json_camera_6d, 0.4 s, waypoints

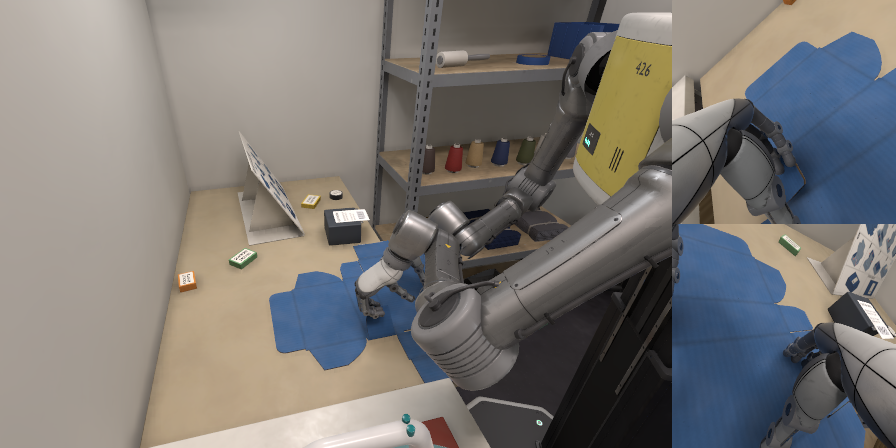R 192 157 1050, 9 88 46, -83 -19 52, 104, tips 9 -10 133, 25 113 135, 7 113 135, -11 113 131. L 102 206 913, 21 82 54, 96 -28 4, 65, tips 6 32 122, 24 -49 127, 5 -48 126, -12 -48 122. Base. Camera 700, 0 -86 -51
{"right": {"position": [0.192, 0.157, 1.050], "rotation": [-0.549, 0.434, -0.715, -0.831, -0.186, 0.525], "gripper": 0.104, "thumb": [0.009, -0.010, 0.133], "index": [0.025, 0.113, 0.135], "middle": [0.007, 0.113, 0.135], "ring": [-0.011, 0.113, 0.131]}, "left": {"position": [0.102, 0.206, 0.913], "rotation": [-0.186, -0.504, 0.844, 0.959, -0.280, 0.045], "gripper": 0.065, "thumb": [0.006, 0.032, 0.122], "index": [0.024, -0.049, 0.127], "middle": [0.005, -0.048, 0.126], "ring": [-0.012, -0.048, 0.122]}, "base": [0.000, 0.000, 0.000]}

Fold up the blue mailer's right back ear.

{"right": {"position": [0.194, 0.161, 1.050], "rotation": [-0.548, 0.432, -0.717, -0.830, -0.170, 0.532], "gripper": 0.104, "thumb": [0.009, -0.010, 0.133], "index": [0.025, 0.113, 0.135], "middle": [0.009, 0.109, 0.136], "ring": [-0.011, 0.113, 0.131]}, "left": {"position": [0.104, 0.164, 0.880], "rotation": [-0.194, -0.502, 0.843, 0.958, -0.280, 0.054], "gripper": 0.064, "thumb": [0.006, 0.032, 0.122], "index": [0.023, -0.048, 0.128], "middle": [0.005, -0.048, 0.126], "ring": [-0.012, -0.047, 0.121]}, "base": [0.000, 0.000, 0.000]}
